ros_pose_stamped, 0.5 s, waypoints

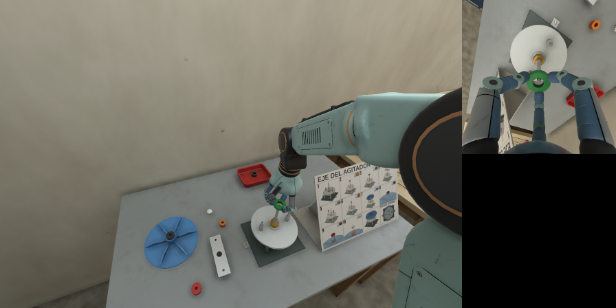R 420 -11 217, 1 0 -100, 97 23 1, 33, tips 0 -26 146, 21 12 146, -21 13 146. Base. Camera 58 200 721, 79 -9 -61, -12 -99 0
pose: {position: {x: 0.4196, y: -0.0106, z: 0.2169}, orientation: {x: 0.619, y: 0.785, z: 0.003, w: 0.004}}
gripper: {position: 0.0333}
thumb: {thumb_x: 0.0000, thumb_y: -0.0255, thumb_z: 0.1460}
index: {index_x: 0.0206, index_y: 0.0122, index_z: 0.1458}
middle: {middle_x: -0.0210, middle_y: 0.0126, middle_z: 0.1457}
base: {forward: 0.0000, left: 0.0000, turn_left: 0.000}

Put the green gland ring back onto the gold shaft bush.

pose: {position: {x: 0.4205, y: -0.0096, z: 0.1486}, orientation: {x: 0.620, y: 0.785, z: 0.001, w: 0.004}}
gripper: {position: 0.0181}
thumb: {thumb_x: 0.0000, thumb_y: -0.0051, thumb_z: 0.1361}
index: {index_x: -0.0015, index_y: -0.0037, index_z: 0.1328}
middle: {middle_x: 0.0020, middle_y: -0.0022, middle_z: 0.1327}
